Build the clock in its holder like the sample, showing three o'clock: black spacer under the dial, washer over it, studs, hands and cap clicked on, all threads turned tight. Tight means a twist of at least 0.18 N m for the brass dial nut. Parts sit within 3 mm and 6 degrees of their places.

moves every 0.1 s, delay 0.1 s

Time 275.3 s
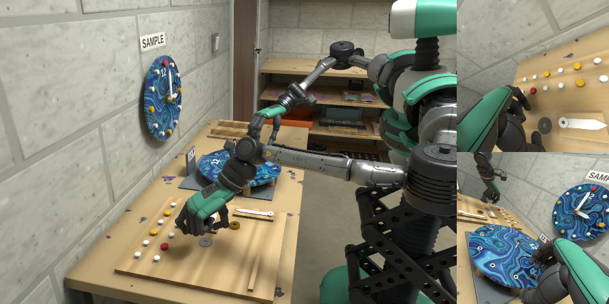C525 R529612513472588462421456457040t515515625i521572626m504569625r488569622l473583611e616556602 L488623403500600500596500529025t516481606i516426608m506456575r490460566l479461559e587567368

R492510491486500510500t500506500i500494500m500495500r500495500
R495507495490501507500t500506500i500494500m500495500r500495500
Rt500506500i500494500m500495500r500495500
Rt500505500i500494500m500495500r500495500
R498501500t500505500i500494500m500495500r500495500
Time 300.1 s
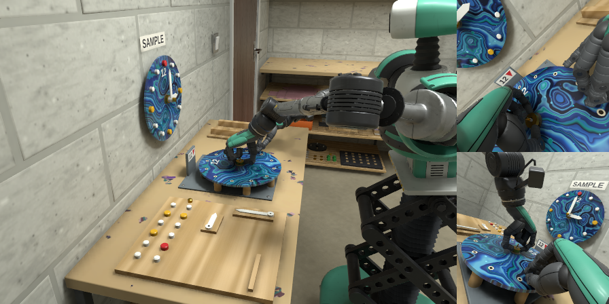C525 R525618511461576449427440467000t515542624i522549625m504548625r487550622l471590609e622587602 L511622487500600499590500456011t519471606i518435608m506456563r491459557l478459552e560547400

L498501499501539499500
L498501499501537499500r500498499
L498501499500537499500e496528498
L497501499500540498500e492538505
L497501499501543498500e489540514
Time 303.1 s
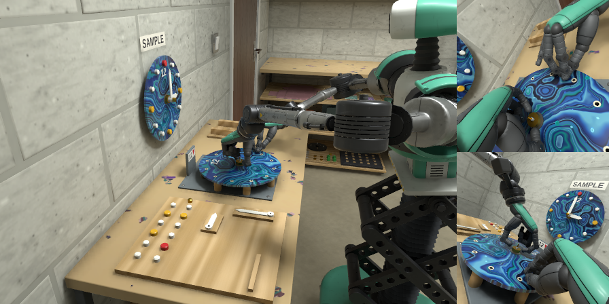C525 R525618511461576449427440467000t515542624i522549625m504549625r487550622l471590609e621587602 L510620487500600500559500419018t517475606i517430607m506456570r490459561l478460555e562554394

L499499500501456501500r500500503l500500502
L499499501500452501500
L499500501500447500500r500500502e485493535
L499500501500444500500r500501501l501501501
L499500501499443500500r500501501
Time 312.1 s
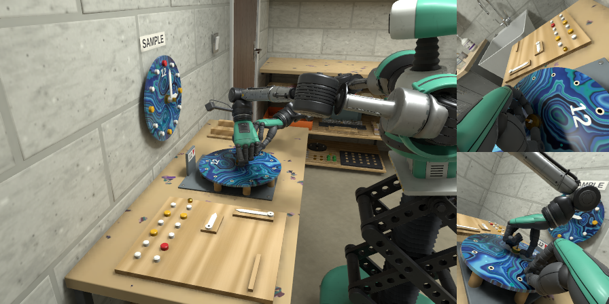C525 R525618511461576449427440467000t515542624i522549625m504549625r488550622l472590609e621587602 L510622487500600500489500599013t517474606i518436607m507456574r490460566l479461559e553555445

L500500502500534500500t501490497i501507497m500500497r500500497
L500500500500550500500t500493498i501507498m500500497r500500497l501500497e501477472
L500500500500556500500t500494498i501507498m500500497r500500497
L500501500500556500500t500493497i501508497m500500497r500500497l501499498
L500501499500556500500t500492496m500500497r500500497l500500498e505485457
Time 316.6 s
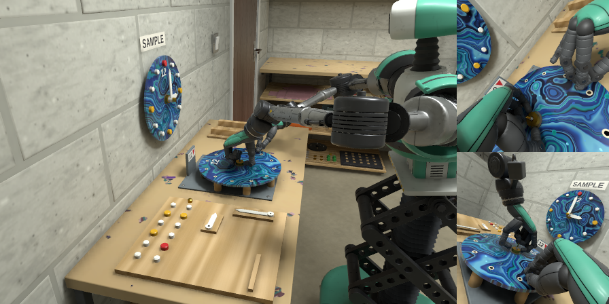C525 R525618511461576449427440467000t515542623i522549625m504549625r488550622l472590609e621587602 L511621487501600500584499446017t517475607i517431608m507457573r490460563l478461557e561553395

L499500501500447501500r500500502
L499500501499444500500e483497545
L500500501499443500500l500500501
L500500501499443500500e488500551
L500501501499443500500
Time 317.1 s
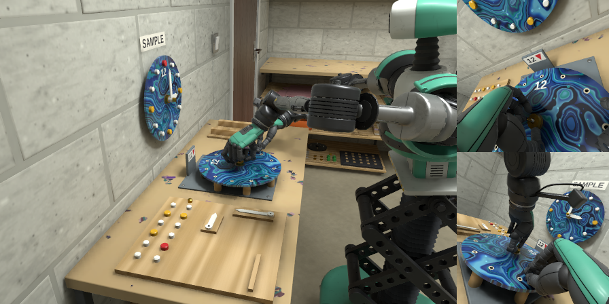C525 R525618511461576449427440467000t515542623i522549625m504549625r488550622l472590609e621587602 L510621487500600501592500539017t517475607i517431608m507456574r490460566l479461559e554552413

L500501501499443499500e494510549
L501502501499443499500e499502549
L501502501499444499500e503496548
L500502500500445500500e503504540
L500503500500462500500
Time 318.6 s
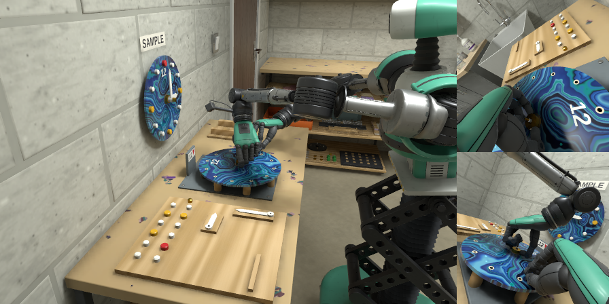C525 R525618511461576449427440467000t515542623i522549625m504549625r488550622l472590609e621587602 L510622487500600500489500599013t517474607i518437608m507456574r490460566l479461559e552556445

L500500501500519500500t501490496i501506496r500500497l501500497
L499500501500540500500t501495498i501504498m500500497r500500497e500483477
L499500500501552500500t500498499m500500497r500500497l501499497
L500500500500555500500t500497499m500500497r500500497e502480462
L500500500500556500500t499496498i501506497m500500497r500500497l500500498
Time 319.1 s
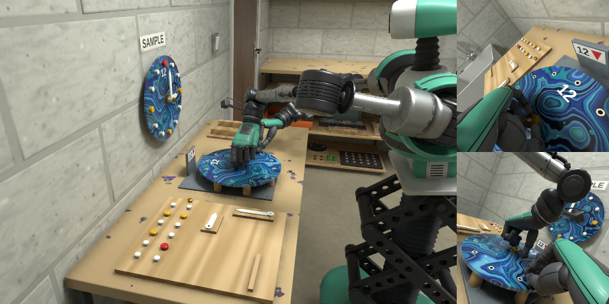C525 R525618511461576449427440467000t515542623i522549625m504549625r488550622l472590609e621587602 L510623487500600500546500589010t518471606i518436607m507456570r490460562l479460555e552551436

L500500500500556499500t499495498i501507497m500500497r500500497l500500498e506486455
L500500499500556499500t499494497i501508496m500500497l500500498
L500500499500556500500t499493497i501509496m500500497r500499498l500499498e510496451
L499500499500556500500m500500497
L499500499500555499500t499491497i502511496m500499498r499499498l500499499e515503458
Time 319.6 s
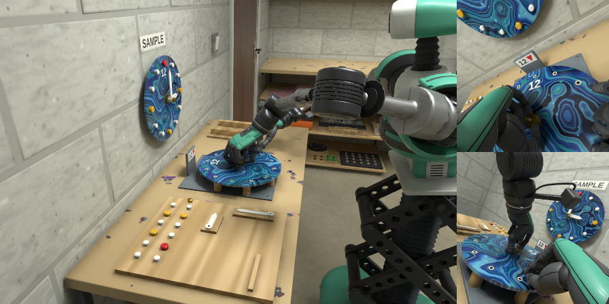C525 R525618511461576449427440467000t515542623i522549625m504549625r488550622l472590609e622587602 L511623487500600499600500505009t519471606i518436607m507456565r491459558l479460552e556545413

L499500499500550499500m500499498r499499499l500499499
L499500500501544499500
L499501499501541499500t499491496r500498499
L499501499500538499500
L499501500500536499500
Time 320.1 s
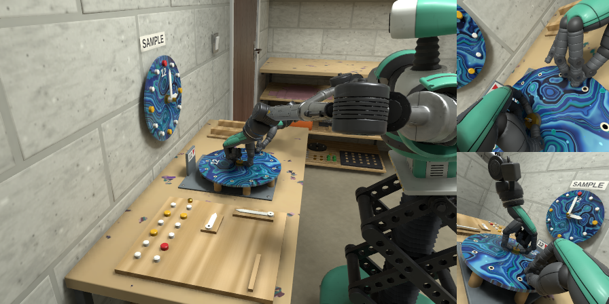C525 R525618511461576449427440467000t515542623i522549625m504549625r488550622l472590609e622587602 L510622487500600500569500428010t519471607i518436608m507455562r490458556l478458551e561548397

L499501500500535498500e497526496
L498501499500537498500
L498501499500540499500
L499501499501543499500
L499501499500548499500
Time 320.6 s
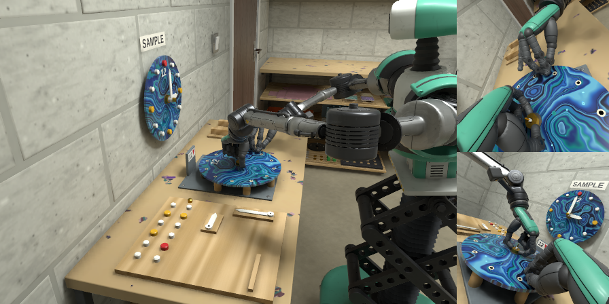C525 R525618511461576449427440467000t515542623i522549625m504549625r488550622l472590609e621587602 L510622488499600500508500400010t519471607i518437608m507455562r490457556l478458551e559559397

L498501500500554499500
L498501500500557498500e483509556
L499501500500557498500
L499501500499556499500
L500500500499551499500
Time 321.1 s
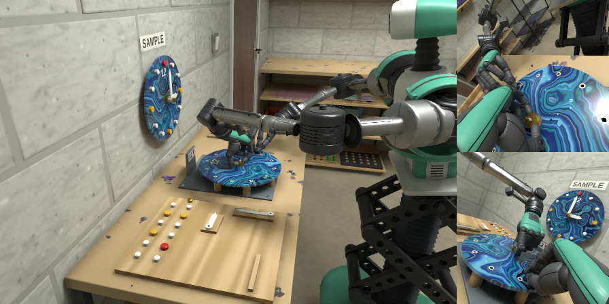C525 R525618511461576449427440467000t515542623i522549625m504549625r488550622l472590609e621587602 L510622488500600501421501438010t519470607i518436608m507455562r490457556l478458551e552567419

L500500500499532499500
L500500500
hold
hold
L500499500t498493497i501508497
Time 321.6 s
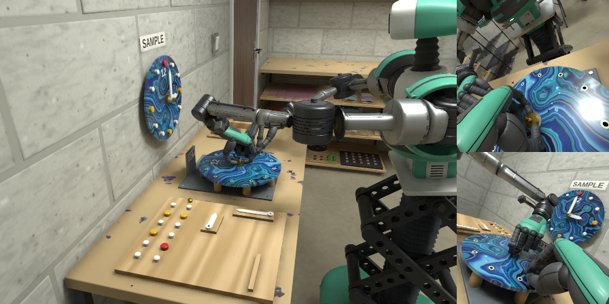C525 R525618511461576449427440467000t515542623i522549625m504549625r488550622l472590609e621587602 L510622488500600501404501472010t519471607i518437608m507455562r490457556l478458551e551568436

L499498500499497501500t499498499i500503499
L498496500499478501500t500501500i500499500e499494474
L497495499499456501500i500499500e501492449
L498497498499445501500t500502499i500499499e506494436
L499498499500443501500t500503500i500499499
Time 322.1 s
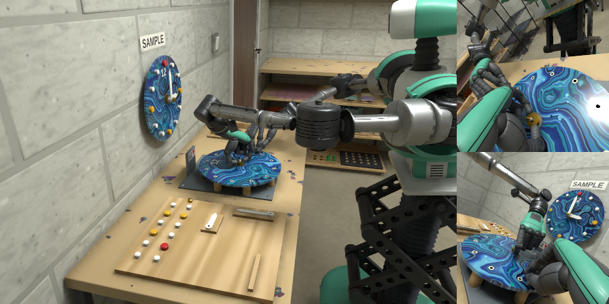C525 R525618511461576449427440467000t515542623i522549625m504549625r488550622l472590609e621587602 L510621488499600499424499436012t518472607i517434609m507455562r490457556l478458551e551566426

L500500499500443501500t500504500i500496499m500501502r500501502l500501501e516492441
L500500500501444501500t499503500m500501506r500502504
L501500500502448501500i500498500r500501503l501502505e517482462
L501500500501453501500m500500506r500501506l501501504e514473476
L501500500501457501500m500500506
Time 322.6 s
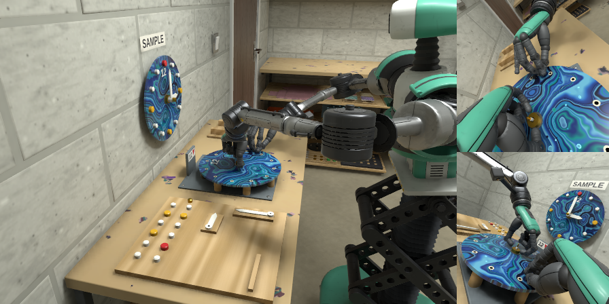C525 R525618511461576449427440467000t515542623i522549625m504549625r488550622l472590609e621587602 L510621487500600498512498401018t517476607i517430608m507456568r490459560l479460554e558561399

L500500501501461501500r500501505l500500502
L500500500501463501500r500500502
L500500500500462500500m500500501r500500502l500500502e501495501
L500499500500458501500e496504506
L499499500500455501500l500500502
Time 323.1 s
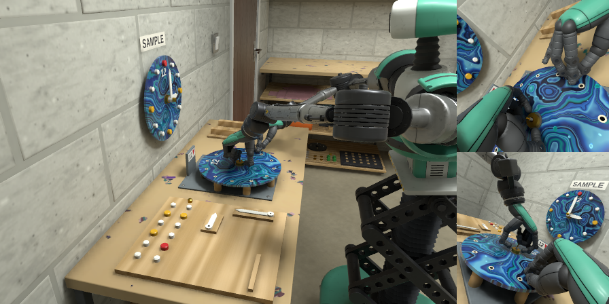C525 R525618511461576449427440467000t515542623i522549625m504549625r488550622l472590609e621587602 L511621487501600499574499432018t517476607i517430608m507456574r490460566l478460558e562550395

L499500501501451501500
L499499501500446501500
L499500501500443501500e484495545
L500500501499443501500
L500500501499443501500
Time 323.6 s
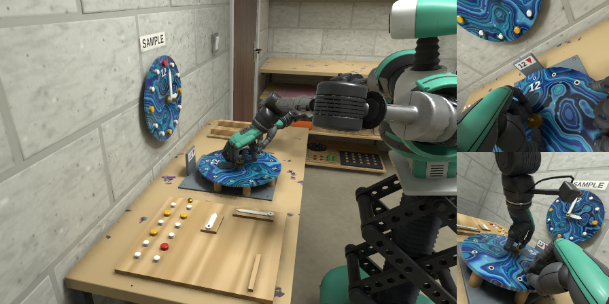C525 R525618511461576449427440467000t515542623i522549625m504549625r488550622l472590609e621587602 L510621487500600500598500520018t517476607i517430608m507456574r490460566l478461559e556550409

L500500501499443500500e491509550
L500501500499443499500
L501502501499444499500e499503550
L501504500500444500500e503495548
L499502500500445501500e504503540
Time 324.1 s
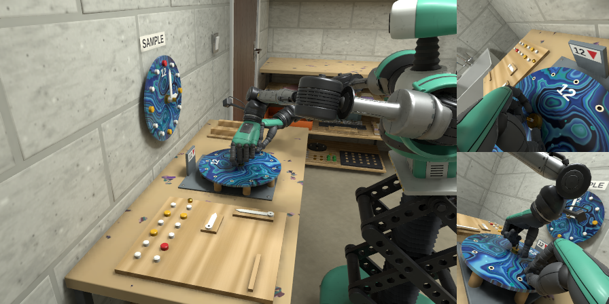C525 R525618511461576449427440467000t515542623i522549625m504549625r488550622l472590609e621587602 L510622487500600499533501594018t517476607i517430608m507456574r490460566l478461559e552554434

L500502500500462500500
hold
hold
L499501499500500500500t500498500i500502500
Lt500495500i500505500
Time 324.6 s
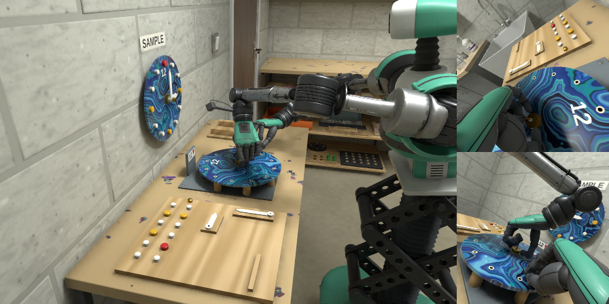C525 R525618511461576449427440467000t515542623i522549625m504549625r488550622l472590609e621587602 L510622487500600499489501599018t517476607i517431608m507456574r490460566l478461559e553555445

Li500505500
Li500505500
Lt499502500i500503500
L499501500500504500500t500499498i501503498r500500499
L499501500500522500500t500494497i501506496m500500497r500500497l501500498
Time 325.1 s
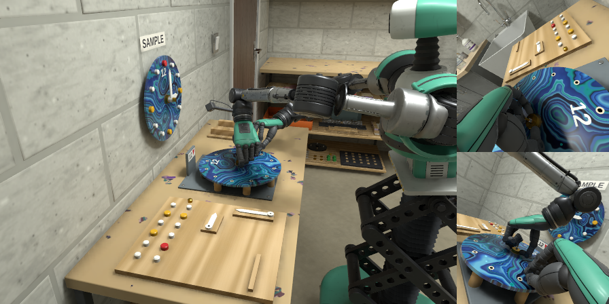C525 R525618511461576449427440467000t515542623i522549625m504549625r488550622l472590609e621587602 L510622487500600499490501599013t517474607i518436608m507456574r490460566l478460559e553555445

L500500501500542499500t501490496i502508495e500481477
L500499501500551499500i502508496m500500497r500500497l501499497
L500500500500553499500t501490496i502510496m500500497r500500497
L500500499500553500500i501511496m500500497r500500497l500500498e504481461
L500500499500553500500m500500497r500500497l500500498
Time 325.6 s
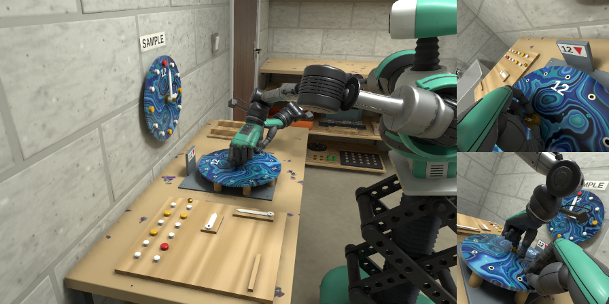C525 R525618511461576449427440467000t515542623i522549625m504549625r488550622l472590609e621587602 L510623487500600499564501577011t518472606i518436608m507456569r490460562l479460556e553548433

L500500499500553499500m500500497r500500497l500500498
L499500499500554499500e510496452
L499500499500554499500t499490496m500500497r500499498l500499498
L499501499500553499500e513504457
L499501499500549499500
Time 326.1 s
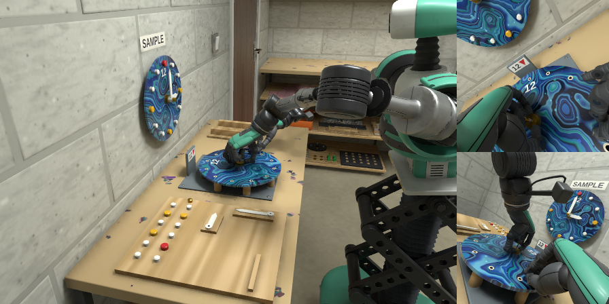C525 R525618511461576449427440467000t515542623i522549625m504549625r488550622l472590609e622587602 L510622487500600499599500489011t519472607i518436608m507456565r490459558l478459553e557544410

L499501499500546499500m500499498r499499499l500499498e510506474
L499501499500542499500
L498501500501538499500
L498501501501535499500i502511495r500499499
L498501500501527499500e499520493
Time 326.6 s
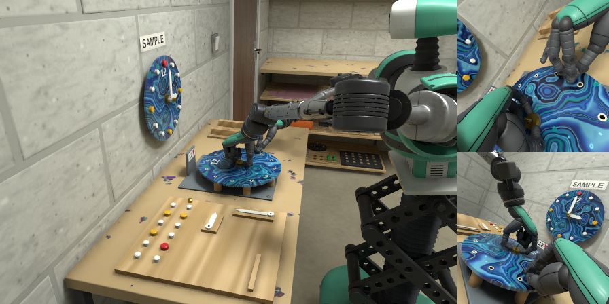C525 R525618511461576449427440467000t514542623i522549625m504549625r488550622l472590609e621587602 L510622487499600499562499422011t519472607i518436608m507455562r490458557l478458551e561547397

L498501500501513499500
hold
hold
hold
hold
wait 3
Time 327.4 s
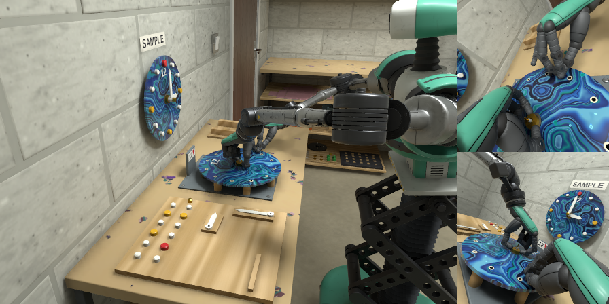C525 R525618511461576449427440467000t514542623i522549625m504549625r488550622l472590609e621587602 L510622488500600500547500412011t519472607i518436608m507455562r490457556l478458551e561552396

hold
L498500500t499491496i502510495
L498498499500498500500t499496498i501505498
L499497499500485500500t500501500i500499500
L499497498500472500500e502498498
L500497498500465501500t500502500i500498500e499509499
L501499498500458501500t500503500i500497500e495522502
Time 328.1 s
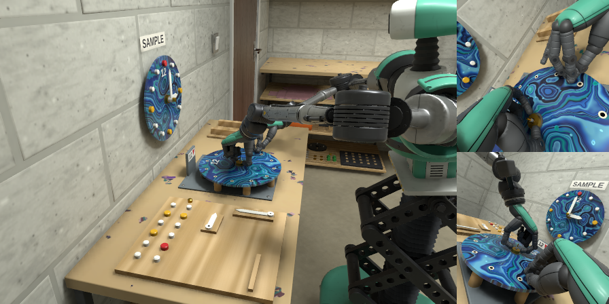C525 R525618511461576449427440467000t514542623i522549625m504549625r488550622l472590609e621587602 L510621487500600499569499427013t519473607i518435608m507455562r490457556l478458551e562551395

L500498500500449501500t499504500i499496500
L499501501500443501500t499502500m500501504r500500503l500502503
L498503502500441501500m500501506r500501504l500501503
L499504502500456501500m500500507r500503504l501502506
L500502501499479500500m500500506r500502505l501501503
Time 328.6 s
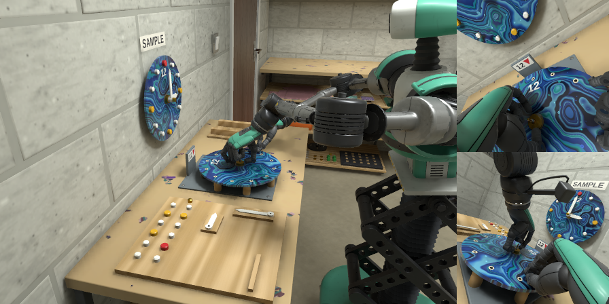C525 R525618511461576449427440467000t514542623i522549625m504549625r488550622l472590609e621587602 L510622487500600500599500513018t518476607i517431608m507456567r490458559l478459553e556557406

Li500500499m499500505r500501505
Lr500499503l500500502
L500500500500500500500t499499500i500501500m500500502r500500503l500501504
L500501500t500494499i501505500r500500502
L500502499m500500501
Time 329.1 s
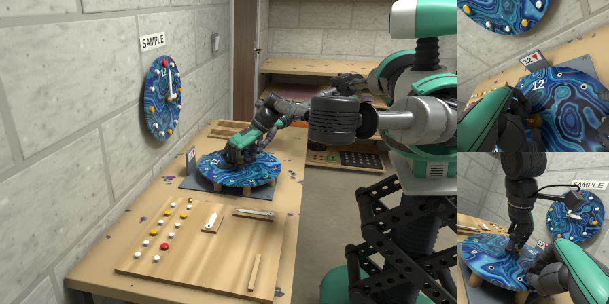C525 R525618511461576449427440467000t514542623i522549625m504549625r488550622l472590609e621587602 L510622487500600499597500523017t517476607i517431608m506456574r490460565l478461559e554557411

Li500505500
Lt499503500i500505500
Lt500502500i500501500
Lt501490496i502510495m500500498r500500498l501499498
L500501500500507500500t502478491i504517489m500500497r500500497
L500500500500517500500t503474487i505522485m500500497r500500497l501500497
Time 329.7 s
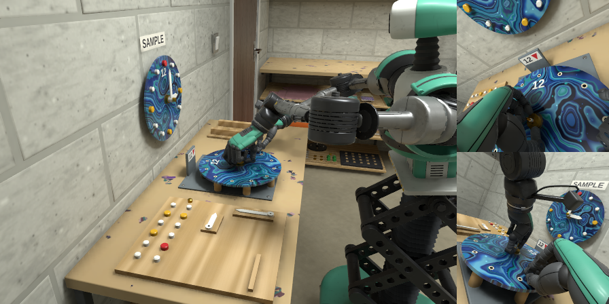C525 R525618511461576449427440467000t514542623i522549625m504549625r488550622l472590609e621587602 L510623486500600499597500523011t517473606i518437607m506457574r490460566l479461559e554558410

L499500499500524499500t502475486m500500497r500500497l501500497
L498501500500526500500t502473485i506525483m500500497r500500497e508498480
L498501500500519500500m500500497r500500497l500500498
L499501500500509500500m500500497r500500497l500500498
hold
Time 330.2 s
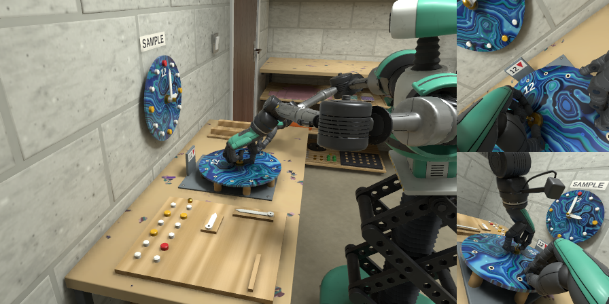C525 R525618511461576449427440467000t514542623i522549625m504549625r488550622l472590609e622587602 L510622486500600499599500487009t519471607i518437608m506456568r490460561l479461555e557557402

Lt501474484m500500497r500499497l500499498
hold
L499501500500508500500
L499501500500521499500i506526482m500499498r500499499l500499499
L498502500500530499500
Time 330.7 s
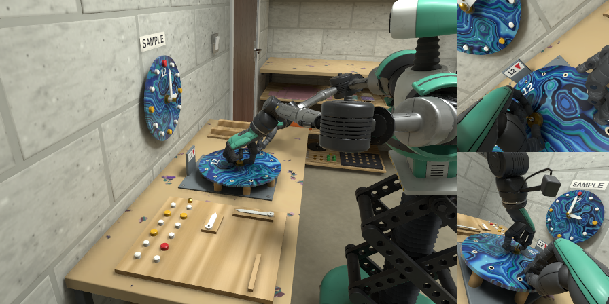C525 R525618511461576449427440467000t514542623i522549625m504549625r488550622l472590609e621587602 L510622487500600499598500480009t519471607i518437608m506456565r490459557l479460552e558557401

L498502500500533500500
L498502500500525500500r499499499l500499499e505499491
L498501500500512500500
hold
hold
